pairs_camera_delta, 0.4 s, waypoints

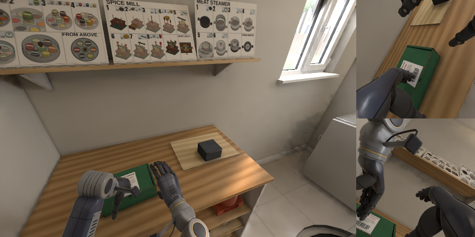R -90 250 564, -49 9 87, -21 -98 -1, 96, tips 15 -12 123, 21 105 124, 4 106 126, -12 107 122, -28 103 103. L -227 334 555, -13 93 35, -8 35 -93, 96, tips 15 12 123, 21 -106 124, 4 -106 125, -12 -107 122, -28 -104 102. Base. Camera 674, 0 -88 -48

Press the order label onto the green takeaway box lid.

R: position x=+0 y=+0 z=+0 thumb thumb_x=+0 thumb_y=+1 thumb_z=+0 index index_x=+0 index_y=+0 index_z=+0 middle middle_x=+0 middle_y=+0 middle_z=+0 ring ring_x=+0 ring_y=+0 ring_z=+0 little little_x=-1 little_y=+1 little_z=-1 | L: position x=+4 y=+17 z=+12 rotation rx=+0.1 ry=-0.2 rz=+0.1 thumb thumb_x=+0 thumb_y=+0 thumb_z=+0 index index_x=+0 index_y=+0 index_z=+0 middle middle_x=+0 middle_y=+1 middle_z=+0 ring ring_x=+0 ring_y=+0 ring_z=+0 little little_x=+0 little_y=+0 little_z=+0 | base forward=+0 left=+0 turn_left=+0.0
